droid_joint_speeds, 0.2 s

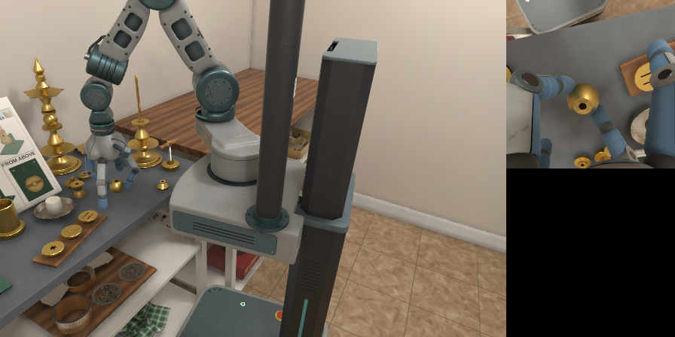R joints 46 -78 22 132 0 26 8, 421 35 31, 0 1 -100, 92 40 0, 35, tips 0 -41 157, 98 0 156, 0 13 157, -98 0 155. Torso joints 594. Base. Camera -184 729 579, 24 -84 -49, -95 -30 6

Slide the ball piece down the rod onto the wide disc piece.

[0.22, 0.19, -0.67, 0.05, 0.02, 0.59, 0.25, 0.87, 0.000, 0.000, 0.000, -0.010, 0.000, 0.007, 0.000, 0.000, 0.000, 0.000, 0.000, 0.000, 0.000, 0.000, 0.000, 0.00]
